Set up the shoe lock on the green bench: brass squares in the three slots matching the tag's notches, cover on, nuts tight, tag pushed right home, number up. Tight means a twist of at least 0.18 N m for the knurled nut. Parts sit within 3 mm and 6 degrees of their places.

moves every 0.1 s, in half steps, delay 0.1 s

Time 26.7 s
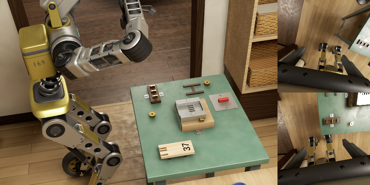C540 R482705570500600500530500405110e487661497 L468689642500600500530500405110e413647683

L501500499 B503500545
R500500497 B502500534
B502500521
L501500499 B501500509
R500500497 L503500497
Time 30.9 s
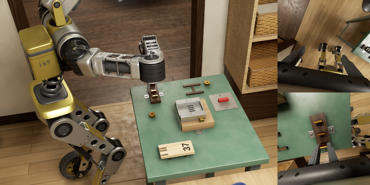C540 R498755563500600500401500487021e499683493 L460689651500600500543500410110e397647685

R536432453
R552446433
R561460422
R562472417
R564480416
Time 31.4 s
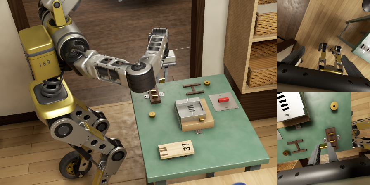C540 R510740547500600501401500487021e490680480 L460689651500600500543500410110e397647685

R567484416
R568490415
R565496415
R565506415
R562514420
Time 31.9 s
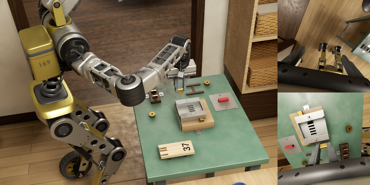C540 R528737524500600501401500487021e481685470 L460689651500600500543500410110e397647685

R546530441
R528544466e500502500
R510544485
R503532497
R500518500
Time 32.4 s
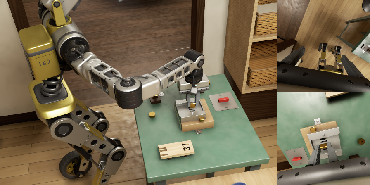C540 R536746513500600500401500487021e480687468 L460689651500600500543500410110e397647685

hold
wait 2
R499502501
R499506501
R500508500
R500508500
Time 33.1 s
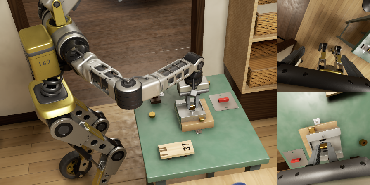C540 R536748513500600500401500487021e480688468 L460689651500600500543500410110e397647685

R500510500
R500510500
R500510500
R500508500
R500508500
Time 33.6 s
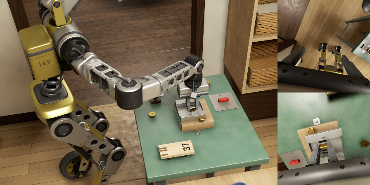C540 R536751513500600500401500487021e480688469 L460689651500600500543500410110e397647685

R500510500
R500508500
hold
hold
R500502500500500500510
R500502500500500500509
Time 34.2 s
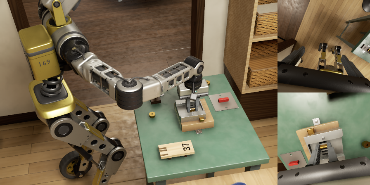C540 R536752513500600500401500487021e480688469 L460689651500600500543500410110e398647685

hold
hold
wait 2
R500488500
R499472501500500500504
R493454507
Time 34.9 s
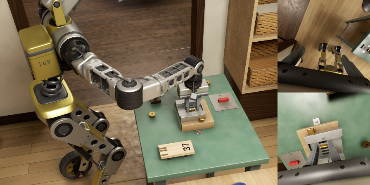C540 R536751513500600500401500487033e480688469 L460689651500600500543500410110e397647685

R482444519
R463458543
R444480563
R435498574
R434506575e515484516
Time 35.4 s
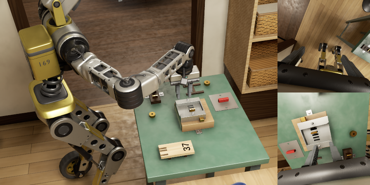C540 R527741523501600500401501487034e480687468 L460689651500600500543500410110e398647685

R434514575e521486519
R435516574e525488524
R437522573
R438526571
R440532567
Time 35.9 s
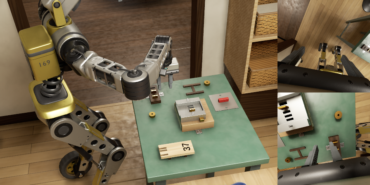C540 R509745544501600500401501487034e486684475 L460689651500600500543500410110e398647685

R445536562
R462534544
R479530525
R493518510501498501500
R497508503
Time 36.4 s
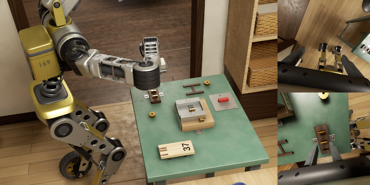C540 R499754556500600500401500486034e494683485 L460689651500600500543500410110e397647685

R500500500500500500500
hold
hold
R500514500
R501528499e504502507
R501528499
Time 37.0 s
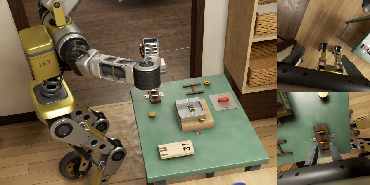C540 R499755556500600500401500486034e495684486 L460689651500600500543500410110e397647685

R500518500
R500510500
R500504500
hold
R500500500500500500466
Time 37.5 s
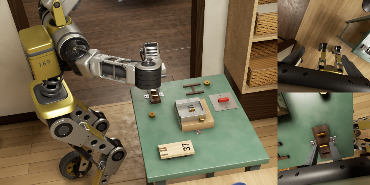C540 R499760556500600500401500486034e495685486 L460689651500600500543500410110e397647685

hold
hold
hold
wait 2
R500484500
R501466499
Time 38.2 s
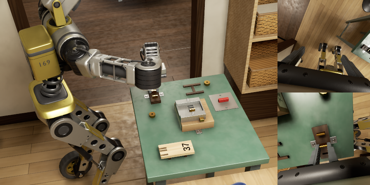C540 R499760556500600500401500486021e495685486 L460689651500600500543500410110e397647685

R507440490
R521422478
R541428456
R560444436
R572460425
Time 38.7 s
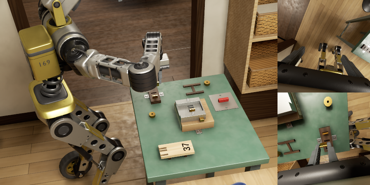C540 R504744551500600500401500486021e490682480 L460689651500600500543500410110e397647685

R575472422
R575482419
R575490419
R576500421e485502487
R573512423
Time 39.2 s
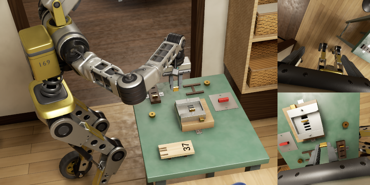C540 R523737529500600500401500486021e482685471 L460689651500600500543500410110e397647685

R556530443
R534548466
R515546486
R504534496
R500518500
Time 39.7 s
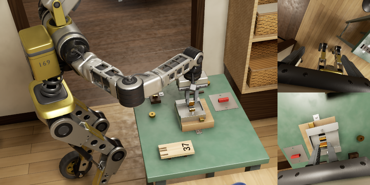C540 R536745516500600500401500486021e481687470 L460689651500600500543500410110e397647685

hold
hold
hold
R500502500
R500506500
R500510500
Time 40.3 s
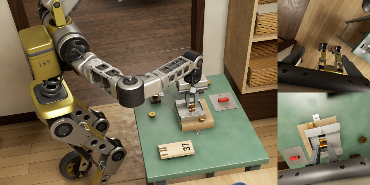C540 R536748516500600500401500486021e481687470 L460689651500600500543500410110e397647685

R500510500
R500510500
R500510500
R500510500
R500510500
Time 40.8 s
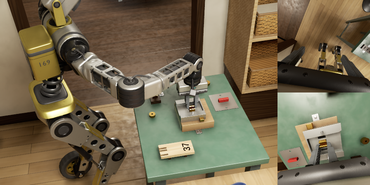C540 R536751516500600500401500486021e481688470 L460689651500600500543500410110e397647685

R500508500
hold
hold
R500502500500500500510
R500502500500500500509
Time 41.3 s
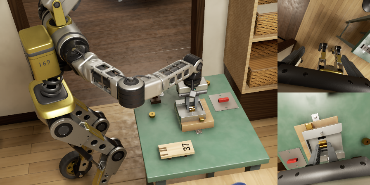C540 R536752516500600500401500486022e481688470 L460689651500600500543500410110e397647685

R500500500
hold
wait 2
R500488500
R499472501500500500504
R493450507
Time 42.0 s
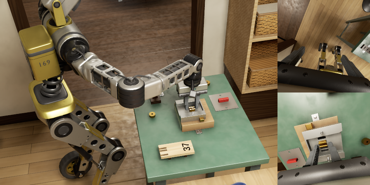C540 R536751516500600500401500486030e481688470 L460689651500600500543500410110e397647685

R480438516
R455454537
R433480554
R423500561
R421512562e504494504
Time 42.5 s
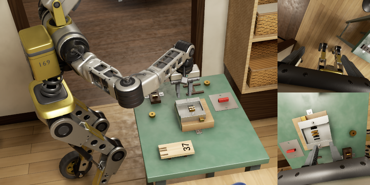C540 R527740524500600500401500486034e480686469 L460689651500600500543500410110e397647685

R421522562e511488512
R423530561e516492515
R430540557
R439546549
R459544533
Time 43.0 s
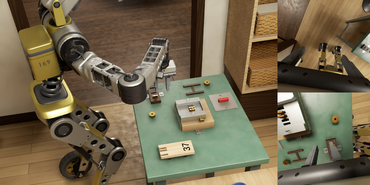C540 R506746540500600499401500486034e484685472 L460689651500600500543500410110e398647685

R478536518
R490522507
hold
hold
hold
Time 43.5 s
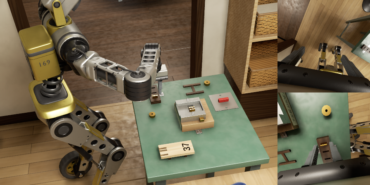C540 R500754545500600500401500486034e487686475 L460689651500600500543500410110e398647685

hold
R503514500
R501528501
R500528500
R500520500
hold
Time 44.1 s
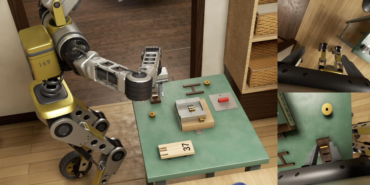C540 R500758545500600500401500486034e488687476 L460689651500600500543500410110e397647685

R499504499
hold
R500500500500500500466
hold
hold
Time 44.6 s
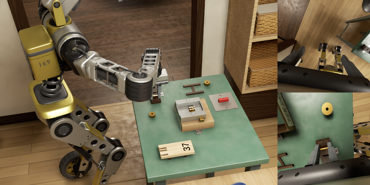C540 R500760545500600500401500486021e488687476 L460689651500600500543500410110e397647685

hold
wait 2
R500486500
R500470500
R504448496
R513430491
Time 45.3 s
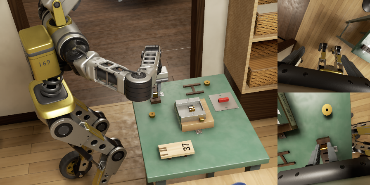C540 R500755545500600500401500486021e487687476 L460689651500600500543500410110e397647685

R535428476
R555438460
R570454449
R576466446e485496487
R580478445e492492494
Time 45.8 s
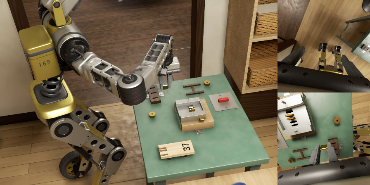C540 R513739535500600500401500486021e482685471 L460689651500600500543500410110e397647685

R581488443
R580504442
R574518447
R551534464
R525544482
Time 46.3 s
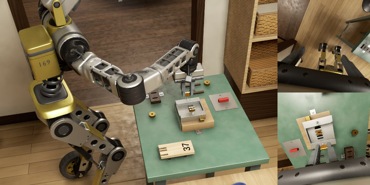C540 R534739521500600500401500486021e482685471 L460689651500600500543500410110e397647685

R506542495
R500530500
R500516500
hold
hold
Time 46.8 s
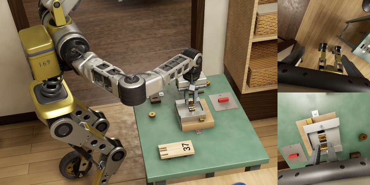C540 R536747520500600500401500486021e482686471 L460689651500600500543500410110e397647685

hold
R499502501
R500506500
R500510500
R500512500
R500512500
R500510500
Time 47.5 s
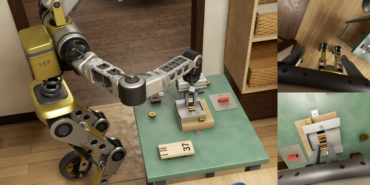C540 R535749520500600500401500486021e483687471 L460689651500600500543500410110e397647685

R500510500
R500510500
R500508500
hold
hold
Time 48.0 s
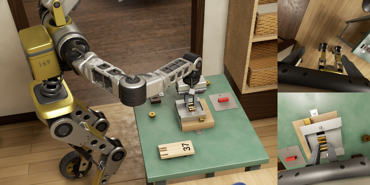C540 R535752520500600500401500486021e483687471 L460689651500600500543500410110e397647685

R500500500500500500510
R500500500500500500509
hold
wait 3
R500488500
R501474501500504500504
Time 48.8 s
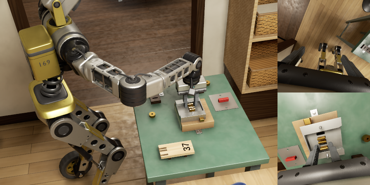C540 R535752520500600500401500486030e483687471 L460689651500600500543500410110e397647685

R507454504500514500500
R518444508500528500500
R545456521500554500500e534476537
R571482535501578501500e550468560
R586504543500588500500e560478576
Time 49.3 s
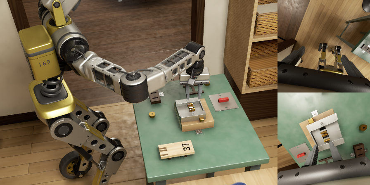C540 R540741522500600500400500509034e486684475 L460689651500600500543500410110e397647685

R588516541500590500500e557490581
R583528540500590500500
R582536538499590499500
R575544537499586499500
R564550531500580497500
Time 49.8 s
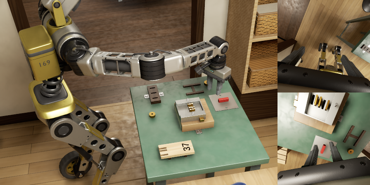C540 R563746533499600500440499580034e501682497 L460689651500600500543500410110e397647685

R543548520500562497500
R522540509500542500500
R508524503500522500500
hold
hold
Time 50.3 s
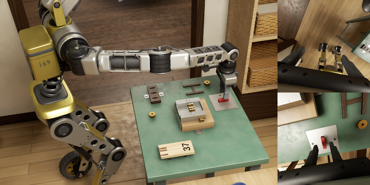C540 R573756538499600500486500599034e506689513 L460689651500600500543500410110e397647685

hold
hold
R500520500
R500538500
R499538501
R500524500
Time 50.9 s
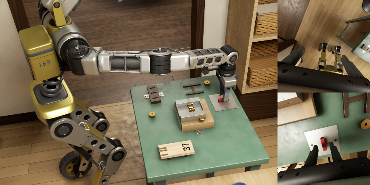C540 R573760537500600500486500599034e506691513 L460689651500600500543500410110e397647685

R499512499
hold
hold
R500500500
R500500500500500500466
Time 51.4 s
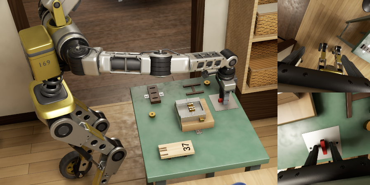C540 R573764537500600500486500599034e506693513 L460689651500600500543500410110e397647685

hold
hold
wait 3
R500488500
R500472500
R500446500
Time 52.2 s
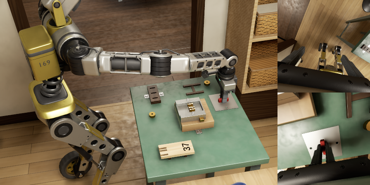C540 R573763537500600500486500599011e506693513 L460689651500600500543500410110e397647685

R496426498
R479416489
R458420476
R438436462
R425454455
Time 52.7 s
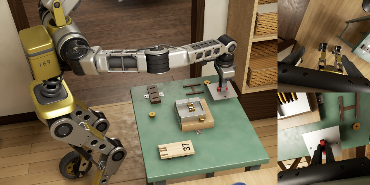C540 R568744535500600500486500599011e503683504 L460689651500600500543500410110e398647685

R415470450e445482403
R414480449500502500500
R413492450
R415502450
R432514459500500503500
